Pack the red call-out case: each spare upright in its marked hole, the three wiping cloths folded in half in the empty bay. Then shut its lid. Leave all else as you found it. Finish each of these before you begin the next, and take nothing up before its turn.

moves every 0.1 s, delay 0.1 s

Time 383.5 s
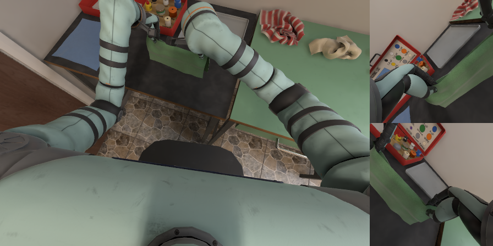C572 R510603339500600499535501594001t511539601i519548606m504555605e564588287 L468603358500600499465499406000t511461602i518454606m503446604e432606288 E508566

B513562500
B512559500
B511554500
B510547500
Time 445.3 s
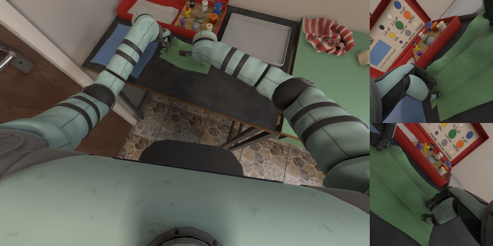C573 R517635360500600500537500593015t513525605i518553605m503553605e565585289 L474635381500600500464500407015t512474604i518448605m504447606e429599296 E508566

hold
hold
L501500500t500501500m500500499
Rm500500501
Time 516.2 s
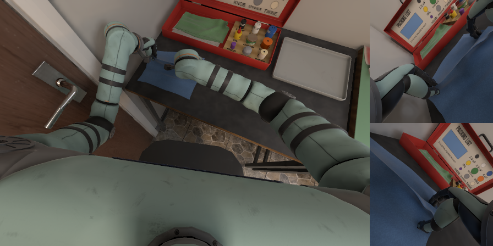C572 R505635347502600505542494590050t513508604i517570605m503571605e559593284 L461626361502600505458505409000t513468605i518456606m503459607e424612276 E508566

R500501496t501512500i500488500m500488500
R500501496t501502500i500499500m500495500
R500502497t501514498i500494499m500498499
R500502497t502527493i500486496m500494498
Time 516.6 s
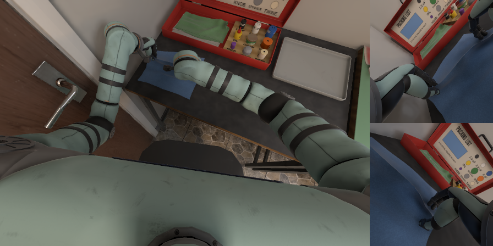C572 R505635346502600506542494590034t512513604i517560605m503560605e559594284 L461626361503600505458505409000t513468605i518456606m503459607e424612276 E508566

R500501496t504534488i499479493m500491496
R500500497t504528489i499483494m500490497
R500499496t502514495i500490497m500492499
R500500495t501509497i500491498m500496500
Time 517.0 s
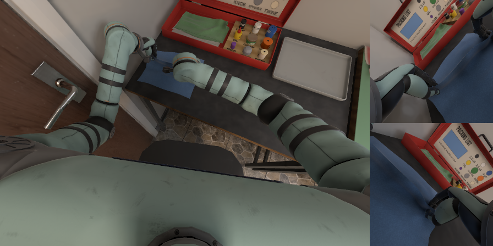C573 R504636345503600506542494590000t514537599i517547602m503550602e558594283 L461626361502600505458505409000t513468605i518456606m503459607e424612276 E508566

R500501496t501505499i500493499m500498501
R500501498t500501500i500494499m500499501
Rt500499501i500496499m500500501
Rt500497502i500497500m500500501
Rt500496502i500498500m500501501
Rt500496502i500499501
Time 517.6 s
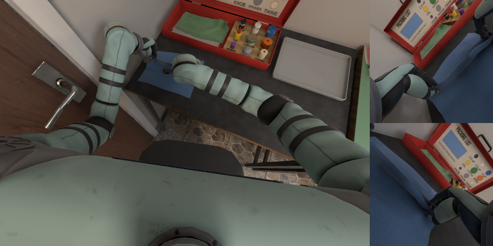C572 R504636344503600506542493590000t513535602i517548604m503548604e558595283 L461626361502600505458505409000t513468605i518456606m503459607e424612276 E508566

R500502498t500495502m500501501
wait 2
R500499498500500500500t499495502
R499499497
R498500496
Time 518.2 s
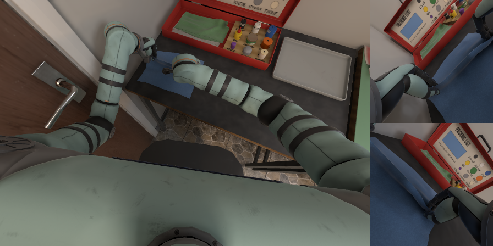C572 R504635344503600507542493590003t513533603i517547605m503549605e558595283 L461626361502600505458505409000t513468605i518456606m503459607e424612276 E508566

R498500495
R499500494m500499500
R499500494
R499500496
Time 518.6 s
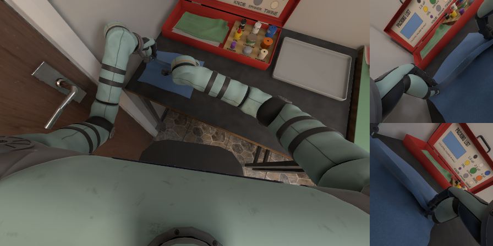C572 R503635342503600507542493590002t513533603i517548605m503549605e558596282 L461626361502600505458505409000t513468605i518456606m503459607e424612276 E508566

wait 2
Rt500498501i500498500m500499500
Rt501508497i500492497m500496499
Rt503518491i499484493m501492496
Rt504526486i499479490m501489495
Ri500480490
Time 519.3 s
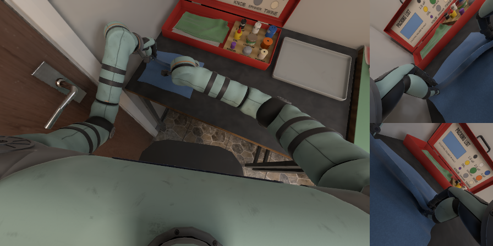C572 R503636342503600507542493590000t512535602i516546605m504547604e558596282 L461626361502600505458505409000t513468605i518456606m503459607e424612276 E508566

Rt505525486
Rt504526486i500479490m500491496
Ri499479489
Rm500491495
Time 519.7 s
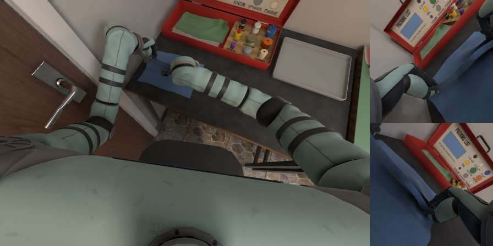C572 R503635342503600507542493590000t513535603i517545605m504545604e558596282 L461626361502600505458505409000t513468605i518456606m503459607e424612276 E508566

Rt504527485i499478489m500490495
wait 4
R501499499 L501497499
R501497499 L501495500
R501493499 L502493500
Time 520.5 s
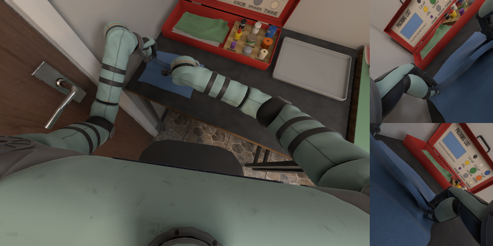C572 R503635342503600507542493590000t513535603i517545605m504544604e558596282 L461626361502600505458505409000t513468605i518456606m503459607e424612276 E508566

R501489499 L504492500
R502487499 L505491500501500500500
R503485499501500499500 L505489500502500500500
R503483499503500499500 L505487501502500499500
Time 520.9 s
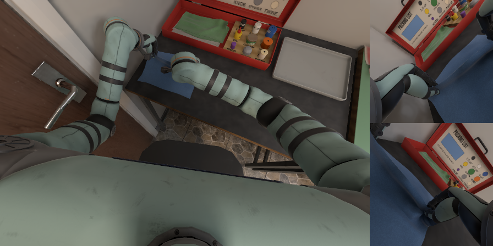C572 R504631342503600507542493590000t513535603i517545605m504543604e558596282 L463623361503600506458506409000t513468605i518456606m503459607e425612277 E508566

R503482500503500499500e503496503 L505487501503500499500
R505482501502500499500 L505487501503500499500
R506482501502500499500 L506487502503500499500
R505482501503500498500 L506487502503500499500
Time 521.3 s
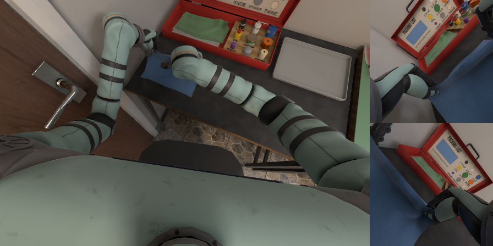C572 R505623343504599510542489590000t513535603i517545605m504543604e559595282 L465618362504599510458511410000t513468605i518456606m503459607e426611279 E508566

R506482502503500498500 L505486502503500499500
R506482502503500499500 L505486502503500499500
R506483502503500499500 L506487502503500498500
R506483502502500499500e503494505 L506487502
